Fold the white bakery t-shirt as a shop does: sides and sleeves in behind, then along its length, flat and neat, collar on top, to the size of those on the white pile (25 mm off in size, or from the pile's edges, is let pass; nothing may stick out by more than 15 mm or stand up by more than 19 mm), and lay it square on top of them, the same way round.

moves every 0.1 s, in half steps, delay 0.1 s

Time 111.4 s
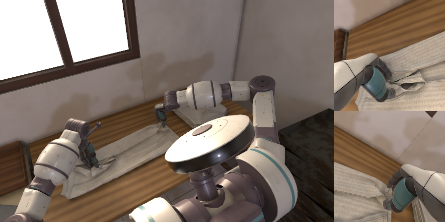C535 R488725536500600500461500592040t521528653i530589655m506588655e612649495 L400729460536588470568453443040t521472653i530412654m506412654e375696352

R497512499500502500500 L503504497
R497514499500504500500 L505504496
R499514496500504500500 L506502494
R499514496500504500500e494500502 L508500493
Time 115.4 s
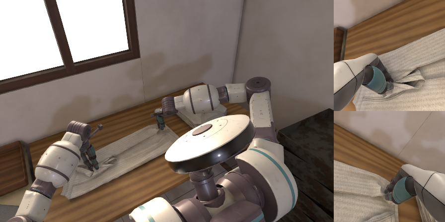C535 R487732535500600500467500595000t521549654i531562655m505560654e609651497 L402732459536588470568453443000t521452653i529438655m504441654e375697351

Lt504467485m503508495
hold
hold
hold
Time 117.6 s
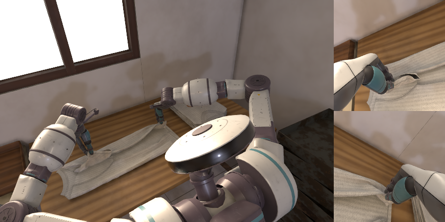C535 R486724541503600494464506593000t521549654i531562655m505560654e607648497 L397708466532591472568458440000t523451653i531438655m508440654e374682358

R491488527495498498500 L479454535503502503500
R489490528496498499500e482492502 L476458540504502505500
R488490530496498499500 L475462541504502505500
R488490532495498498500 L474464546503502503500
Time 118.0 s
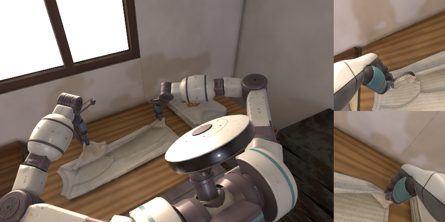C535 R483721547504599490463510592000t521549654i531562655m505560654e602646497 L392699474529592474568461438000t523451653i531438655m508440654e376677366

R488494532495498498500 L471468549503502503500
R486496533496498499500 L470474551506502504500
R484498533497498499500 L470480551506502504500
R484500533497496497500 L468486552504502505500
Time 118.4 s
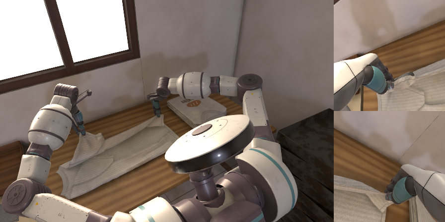C535 R481720554506599487461515591000t521549654i531562655m505560654e596647498 L385693485527593476568464436000t523451653i531438655m508440654e379674375

R484502533495496498500e467500503 L468490552504502505500e516478539
R486506533496498499500 L470498551504502505500
R486504531497498499500 L470500551506502506500
R487506528497498499500 L471506549
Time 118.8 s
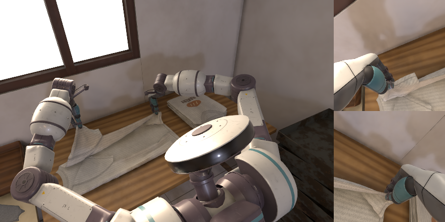C535 R477721561508598483460519590000t520549654i531562655m505560654e589648499 L378692497524594477568467434000t523451653i531438655m508440654e383670384

R486508526497498499500 L472508546504502505500
R488512526497498499500 L473514544504502505500
R487512524497498497500 L475516543504502505500
R489512521 L476520539504502505500
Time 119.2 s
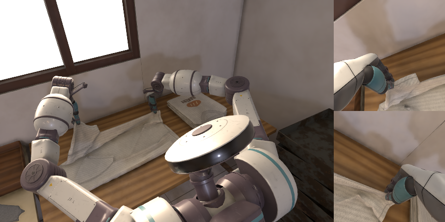C535 R475724566510598480458522588000t520549654i531562655m505560654e582651500 L372694506521595479567470433000t523451653i531438655m508440654e388669392

R490510519497498499500 L481522535
R493512515 L481522530505500502500
R493512515497500499500 L485522529
R491512512497498499500e477502500 L485522524503502503500
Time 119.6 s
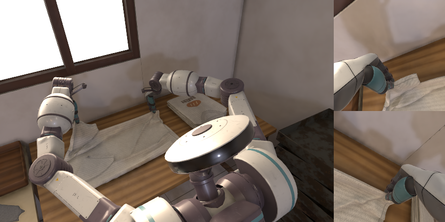C535 R473726570511597478458524587000t520549654i531562655m505560654e577654501 L367698514520596480567472432000t523451653i531438655m508440654e392670397

R493510509 L489520521503502503500
R498506507500500500500 L493512511
hold
L500498500501500502500
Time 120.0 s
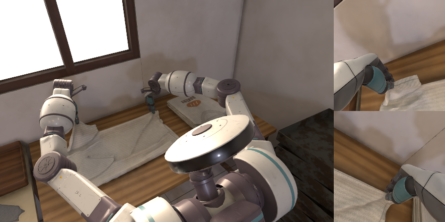C535 R472728571511597477457525587000t520549654i531562655m505560654e575654501 L366701517519596481567473431000t523451653i531438655m508440654e393670399

R500498500500500500500 L499500498
R500500500
hold
hold
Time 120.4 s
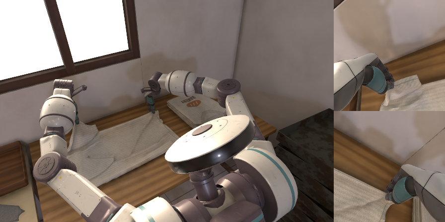C535 R472728571511597477457525587000t520549654i531563655m505560654e575654501 L366701516518597481567474431000t523451653i531438655m508440654e393670399

hold
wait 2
R501496497503500501500 L504492494503502503500
R502494495505500502500 L510486486506504504500
R505492492506498504500 L513482478506504504500
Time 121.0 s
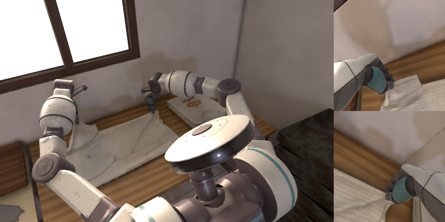C535 R472727571510597479457524587000t520549654i531562655m505560654e577654501 L367700515516597483567477429000t523451653i531438655m508440654e391671396

R505490492508498504500 L515482476506504504500
R505490492508500504500 L516484473506506506500
R505492490508500504500 L518484472506506506500
R507492489508498505500 L519482470508506505500
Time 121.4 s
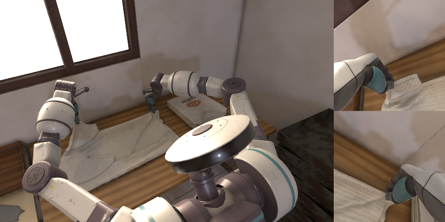C535 R473725570508598484456518588000t520549654i531562655m505560654e581652500 L370697510511598487565483426000t523451653i531438655m508441654e387673390

R507492489510498505500 L520482467508506505500
R509492488510500505500 L521484463508506505500
R510492486511500507500 L522486460509506507500
R510492486511498507500 L525488459509508507500
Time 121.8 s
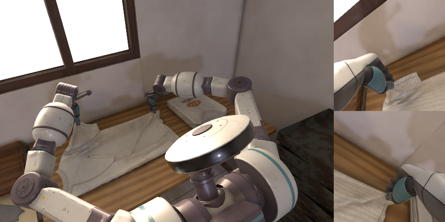C535 R474723567504600493455508589000t520549654i531562655m505560654e590651500 L374693502504600494562493422000t523451653i531438655m508441654e380676377

R512492485513498506500e535490496 L527490456509508507500
R509494484513498506500e535492496 L528494454511508507500
R510496481511498507500e535498496 L527496452511508507500
R510496481512498509500e535500496 L527500452511508507500
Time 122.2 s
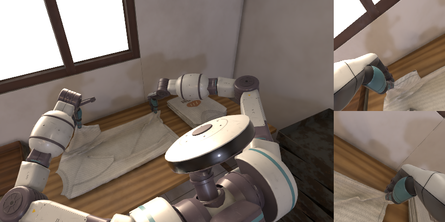C535 R476722564500600501453498588000t520549654i531562655m505560654e595650499 L380691494498600502558502419000t523451653i531438655m508441654e377678367

R511498483513498508500e532498495 L529504451513508506500
R510500481513498508500e532502495 L529508451513508506500
R510500481513498506500 L528512449511510507500e485512431
R511500483513498506500 L529514451511510507500e487504430
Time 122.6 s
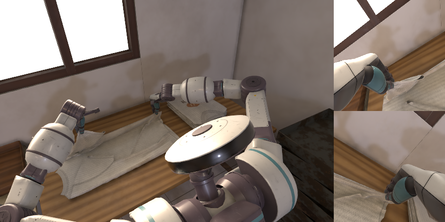C535 R478722560493599513452485587000t520549654i531562655m505560654e605650497 L387692482492599513552515416000t523451653i531438655m508441654e372682349

R512502481513500508500 L529518451513508506500
R512508481513500508500 L527524452513508506500
R509506484513498508500 L526526454513508506500
R509508484512498509500 L525530457513508506500
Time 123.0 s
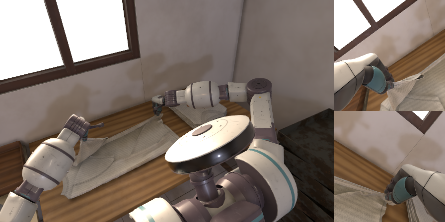C535 R481722557487596523453474584000t520548654i531562655m505560654e611653496 L393697472487596523545526415000t523451653i531438655m508441654e370685334

R509508484512498509500 L524532460513508506500
R509508484513498506500 L522534462513508506500
R510508486513498506500 L519536465512508504500
R509510488511498507500 L517538466512508504500
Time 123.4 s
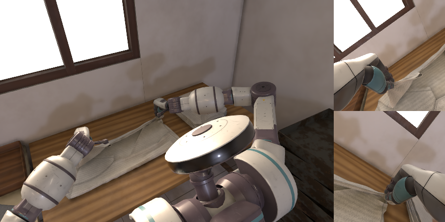C535 R482723554482593532453463581000t520548654i531562655m505560654e617658495 L398704464484593533539537416000t523451653i531438655m508441654e371688320

R509512488511498507500e519516495 L516538469512508504500
R507510489511500507500e516514496 L514538474512508504500e507500444
R505510490511500507500 L513536476512508504500
R505512492508498505500 L511534479510506503500
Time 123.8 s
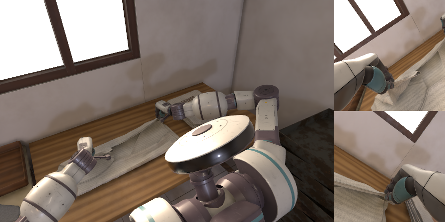C535 R484725552477589539455455577000t520548654i531562655m505560654e620662494 L401712458483589543532546417000t523451653i531438655m508441654e372689308

R505510492508498505500 L510536481510506503500
R506508494508500505500 L509534484510506503500
R504508492508500505500 L505532485508504504500
R502508493508498504500 L505528490507504502500
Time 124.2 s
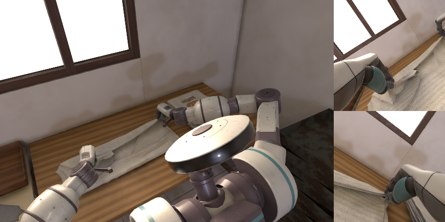C535 R485727550473586544456448574000t520548654i531562655m505560654e623666494 L403719455483586549528552419000t523451653i531438655m508441654e374690301

R503508497505498502500 L505524492507504502500
R502504499503500503500 L504514494
hold
hold
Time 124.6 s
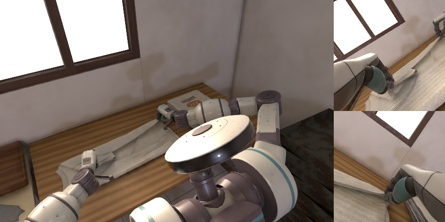C535 R485728550472584547457445572000t520548654i531562655m505560654e624667493 L404722454483584552526554420000t523451653i531438655m508441654e375691298

hold
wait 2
R501500502499500498500 L496484506497500499500
R499498503497500499500 L490468514493498498500
R498498505497500499500 L486460520490496497500
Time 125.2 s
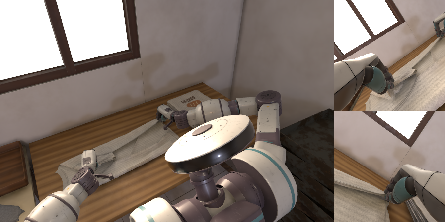C535 R485728550472584546456446572000t520548654i531562655m505560654e624667493 L403721454483584551527554420000t523451653i531438655m508441654e375691299

R496498508497500497500 L484456525490494495500e489488540
R496496508495500498500 L481452528488494496500
R496494506495500498500 L478450533488494496500
R496494506495500498500 L472452540485494495500
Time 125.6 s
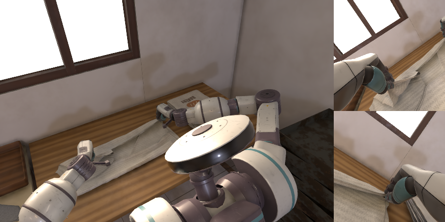C535 R484727551474586543456449574000t520548654i531562655m505560654e622665494 L399710460484589542532545417000t523451653i531438655m508441654e372688310

R494494506495500498500 L470452547485492495500
R493496509494500496500e491482503 L468456552485492495500
R495496510494500496500e488480502 L465460555483492494500e495484587
R495492510495500498500 L462464559483492494500e498482584
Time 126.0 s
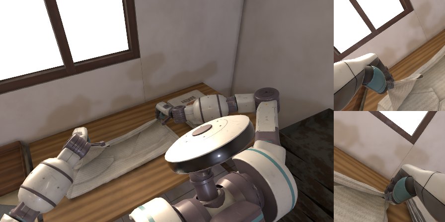C535 R483727553476588540454453576000t520548654i531562655m505560654e620662494 L392701470486594531538534414000t523451653i531438655m508441654e370686328

R495494508494500496500 L461470561485492495500e502480589
R495496508494500496500 L459480564485492493500
R495496508494500496500 L459488564485492493500
R495494508495500498500 L461492561487492494500
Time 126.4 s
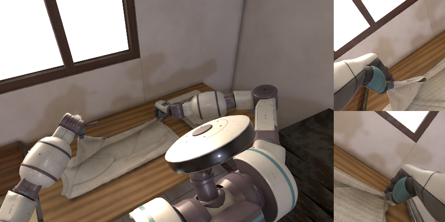C535 R482725554478591536453458578000t520548654i531562655m505560654e618660495 L384695483491598519545521413000t523451653i531438655m508440654e372683346

R496494508495500498500 L462500559487492494500
R496494508495500498500 L464506553487492494500
R496494508495500498500 L467510550488494496500e516486560
R496496506497500497500 L469512543490494495500
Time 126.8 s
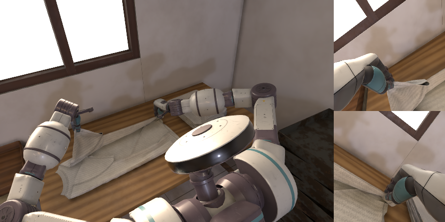C535 R481725556480593532452462579000t520548654i531562655m505560654e616658495 L376696495496600508551509414000t523451653i531438655m508440654e375681362

R496496506497500497500 L473514537492494496500
R497498503497500497500 L478516533492494496500
R497498503497500499500 L484514525495496498500
R501500502 L497504503501500502500
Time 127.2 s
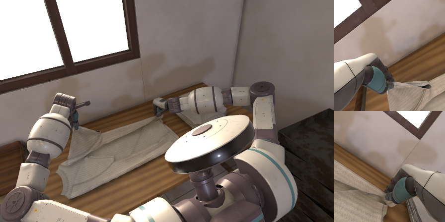C535 R480724557482594530451465580000t520549654i531562655m505560654e614656496 L370699503500600501554500416000t523450653i531438655m508440654e378680371

R503500497503500501500 L510496479506502504500
R504500494 L517490466508502505500
R504502492503500503500 L522490460511504507500
R504504492503500503500 L525494457511506507500e483504440
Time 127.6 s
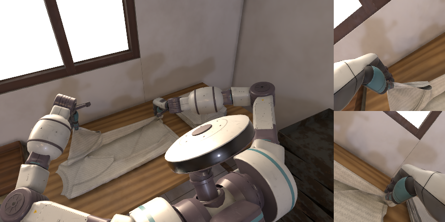C535 R481724557481593531452464580000t520549654i531562655m505560654e615657496 L373698498497600505553506415000t523450653i531438655m508440654e375682363

R504506494505500502500 L526500454511506507500
R504504494505500502500 L527502452513506506500
R505506492505500502500 L530506447513508506500
R505506490506500504500 L531512446513508506500
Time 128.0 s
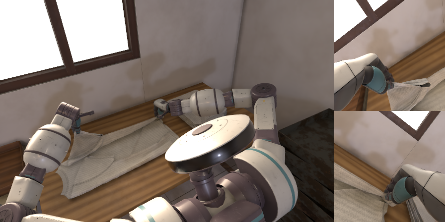C535 R482725555479592534453460578000t520548654i531562655m505560654e617659495 L378698489492599515548517414000t523451653i531438655m508440654e372684348

R505506490506500504500 L531518444513508506500
R505506492506500504500 L530524447515508507500e493512415
R504504492506500504500 L530528447515508507500e495508417
R505506492506500504500 L528534449515508505500
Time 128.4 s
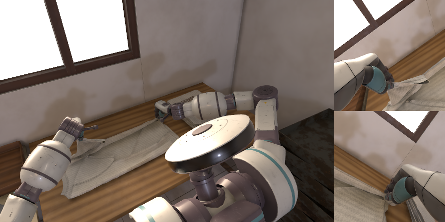C535 R483726553477589538454455577000t520548654i531562655m505560654e620662495 L385702477486596526541530414000t523451653i531438655m508441654e371687331

R505506492505500502500e506506498 L526538454515508505500t503468486
R505506492507500502500e506502498 L522540460515508505500
R504506492508500504500e506506498 L519542463515508505500
R506508494 L516544467514508503500
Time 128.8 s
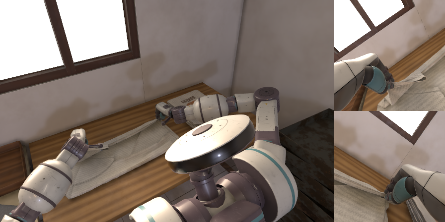C535 R484727552475587543455451574000t520548654i531562655m505560654e621664494 L391709468484591538535541416000t523451653i531438655m508441654e372690316

R504506494503500503500 L515542471514508503500
R504506494505500502500 L513542476512506504500
R504504494505500502500 L510538481512506504500
R502502495 L508534487510506503500
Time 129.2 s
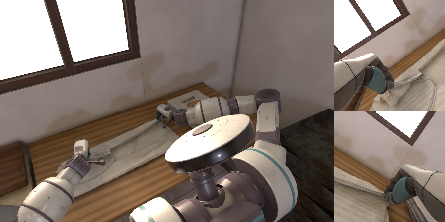C535 R485728550473585545456447573000t520548654i531562655m505560654e623666493 L394718463483586547529550419000t523451653i531438655m508440654e374692305

R502502495503500501500 L505528490507504502500
L502518493504502501500
R500502500501500502500
hold
